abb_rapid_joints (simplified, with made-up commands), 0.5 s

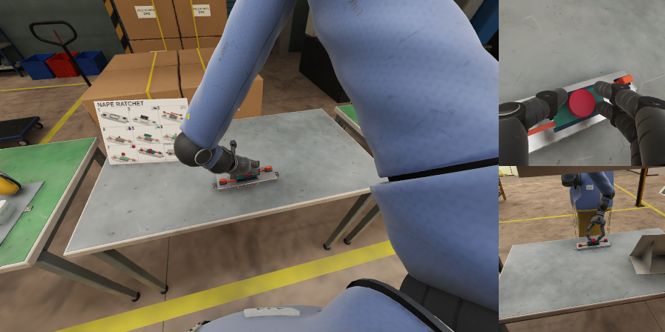R joints 123 0 -135 131 -74 -16 -38, 644 -118 70, 52 -38 -77, -39 -90 19, 37, tips 0 -31 177, 15 25 177, -15 31 178. Torso joints 654. Base. Camera 135 -20 621, 68 -15 -72, -22 -98 0
MoveAbsJ [122.7,0.1,-135.1,131.3,-73.6,-15.8,-37.7], v10, fine, tool0;
g_MoveTo 36.6;
Set_thumb [0.0,-31.1,176.9];
Set_index [15.2,24.7,177.1];
Set_middle [-15.2,31.5,178.3];
Set_torso [654.4];
Set_base [0.0,0.0,0.0];

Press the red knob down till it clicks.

MoveAbsJ [124.7,0.0,-133.8,130.9,-73.4,-13.4,-39.0], v50, fine, tool0;
g_MoveTo 43.5;
Set_thumb [0.0,-33.2,176.9];
Set_index [15.2,31.9,178.2];
Set_middle [-15.2,32.0,178.2];
